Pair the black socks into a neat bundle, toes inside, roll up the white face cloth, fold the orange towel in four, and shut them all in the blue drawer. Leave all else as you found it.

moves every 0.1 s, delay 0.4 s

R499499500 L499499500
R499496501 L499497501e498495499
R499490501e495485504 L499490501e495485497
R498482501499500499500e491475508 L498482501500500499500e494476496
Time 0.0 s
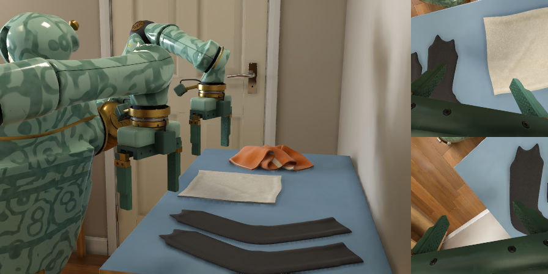C512 R476575450499600500558500581110e425525398 L502574538499600500559501581110e457507593

R497475501e489470509 L498476501499500499500e493471497
R498471501e489469510 L498472501e494470497
R500474500e491472510 L499474500e497472498
R500478500e493476508 L500478500e500475499
R500480500e493478507 L500480500e501476499
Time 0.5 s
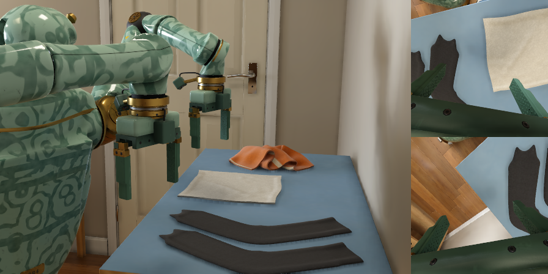C512 R475568450500600499558501581110e422516401 L501567538500600499559501581110e454497592

R500479500e493477508 L500479500e501476499
R500480500e494477508 L500479500e502477499
R500482500e494479507 L500481499e503478499
R501486499501500500500e496482506 L501486499501500500500e505479499
Re498489503 L501493500e506487499
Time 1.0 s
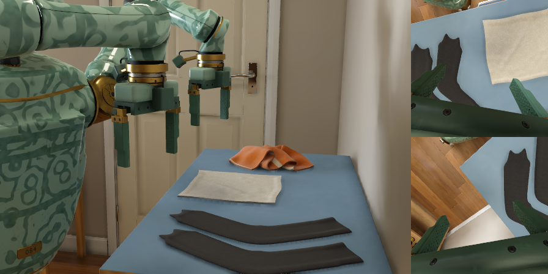C512 R475555450500600499558501581110e418502406 L501555538499600499559501581110e454483591

Le503496500
R500501500 L500500500
hold
R499498500500500500500
hold
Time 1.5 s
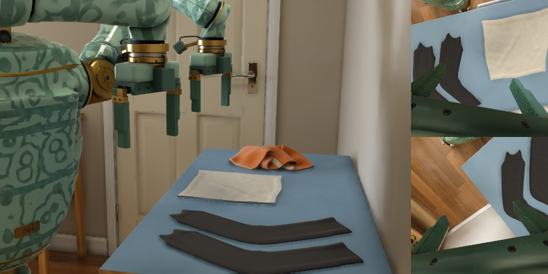C512 R476550450500600500558500581110e416495408 L502549538499600500559500581110e456475590

B502502505
B506508518
B510515533
B514522547
B518527559
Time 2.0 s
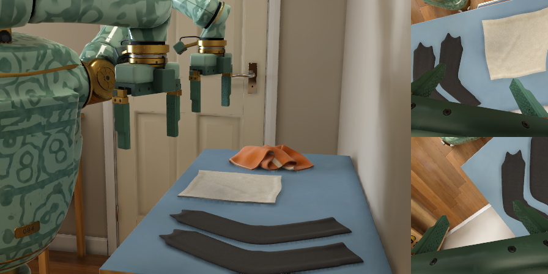C512 R476550450500600500558500582110e417495408 L502549538499600500558500581110e456475591

B520531566
B520532569
B520532569
L499499500 B519530565
B517526556
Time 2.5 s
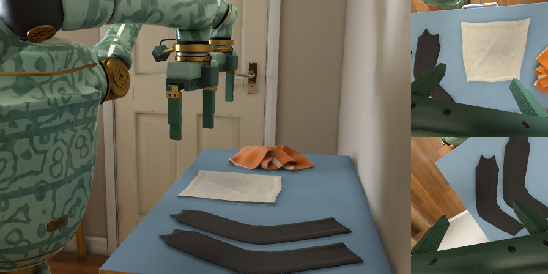C512 R500550476499600500542500591110e449495424 L508549567499600500543500591110e453475611

B514520544
L498498498500500500500 B510513529
L498498498 B504506513
hold
hold
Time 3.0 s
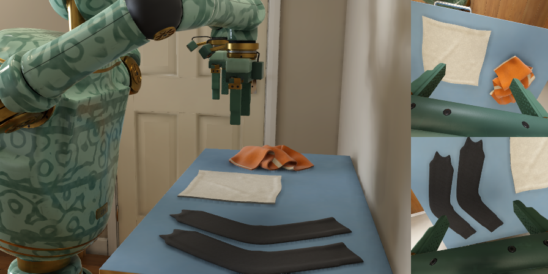C512 R520550513499600500521500598110e482495450 L509549603499600500521501598110e445475633

hold
hold
hold
hold
hold
